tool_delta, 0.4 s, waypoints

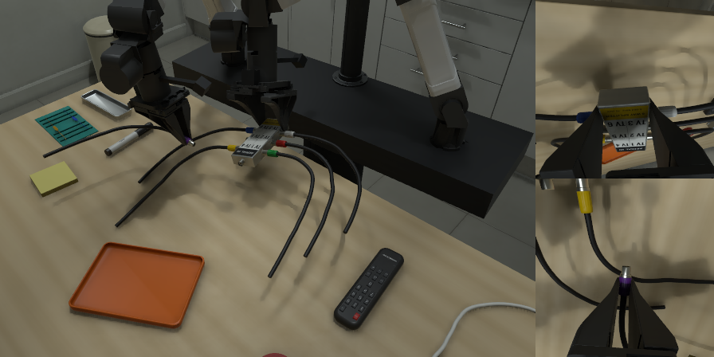R -173 551 761, 16 99 -5, -61 6 -79, 12. L 2 553 804, -2 90 -43, 85 -21 -49, 50. Camera 656, -1 66 76, 100 2 0

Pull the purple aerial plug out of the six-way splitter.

R514527492490506502495 L507447528519500493490
